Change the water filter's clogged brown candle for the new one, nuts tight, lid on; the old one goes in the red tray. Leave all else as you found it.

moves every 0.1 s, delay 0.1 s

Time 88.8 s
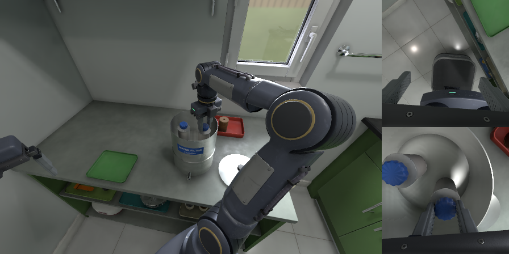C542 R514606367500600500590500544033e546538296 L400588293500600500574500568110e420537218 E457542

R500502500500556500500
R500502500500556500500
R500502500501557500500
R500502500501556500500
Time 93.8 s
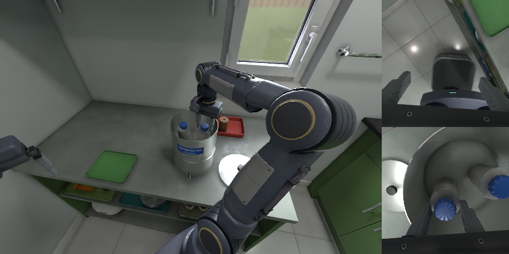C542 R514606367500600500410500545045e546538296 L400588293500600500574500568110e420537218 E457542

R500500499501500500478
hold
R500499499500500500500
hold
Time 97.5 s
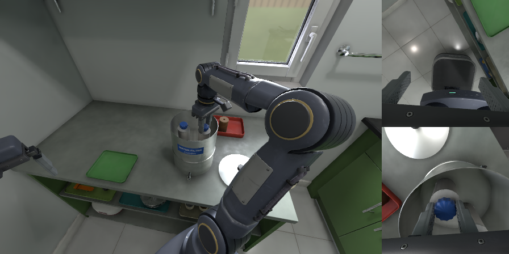C542 R514607367500600500430500428033e545537296 L400588293500600500574500567110e420537218 E457542

hold
R501500499
R501499499500487500500
R501499499501465500500
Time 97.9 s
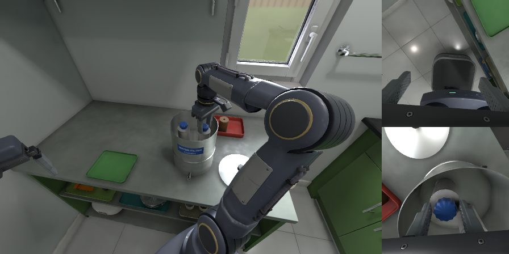C542 R514607367500600500431500428044e545537296 L400588293500600500574500568110e420537218 E457542

R500499499501449500500
R500499499500444500500
R500499499500443500500
R500499499500441500500
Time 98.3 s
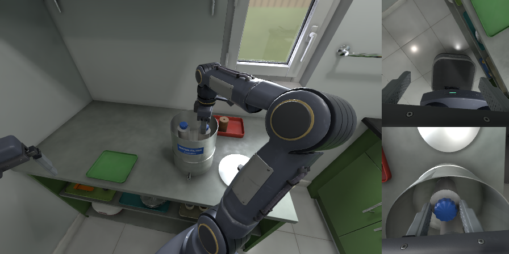C542 R514607367500600500496500400044e545537296 L400588293500600500574500567110e420537218 E457542

R500499499500441500500
R500499499500442499500
R500499499500442499500
R501499498500441500500
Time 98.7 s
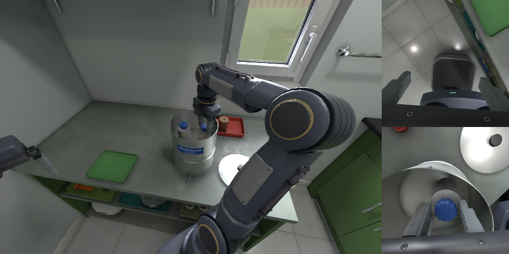C542 R514607367501600500571500430044e545537296 L400588293500600500574500568110e420537218 E457542

R501499499500441500500
R500499499500442500500
R500499499500443500500
R500499499500442500500
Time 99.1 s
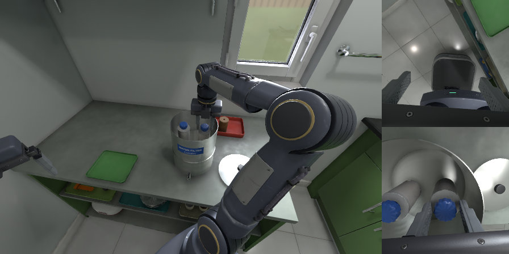C542 R514607367500600500600500496044e546537296 L400588293500600500574500567110e420537218 E457542

R500499499500442500500
R500499499500441499500
R501499498500441499500
R501499498500441500500
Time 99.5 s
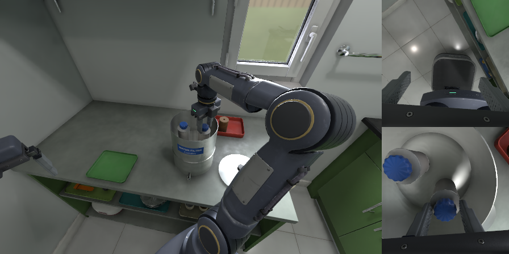C542 R514607367500600500570500571044e546537296 L400588293500600500574500568110e420537218 E457542

R500499499500441500500
R500500499500442500500
R500500499500441500500
R501499499500441500500
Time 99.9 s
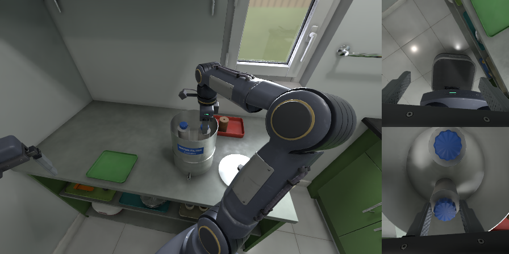C542 R514607367500600500495500600044e546537296 L400588293500600500574500568110e420537218 E457542

R500499499500441500500
R500499499500442500500
R500499499500454500500
R500499499500476500500
